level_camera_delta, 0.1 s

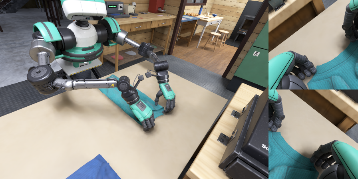R 92 510 427, 5 99 13, 82 4 -57, 47, tips 15 16 124, 21 78 125, 4 78 125, -13 79 122, -27 80 109. L 192 512 530, -14 99 -6, -60 -4 80, 48, tips 15 -15 124, 21 -78 125, 4 -78 125, -13 -79 121, -28 -81 109. Base. Camera 1331, 6 61 79, 100 -9 0

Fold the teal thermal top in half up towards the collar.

R500502500500501500499t500499500i500500500m500500500r500500500l500501500 L500503500500499500501t500500500i500500500m499500500r500499500 B500500500
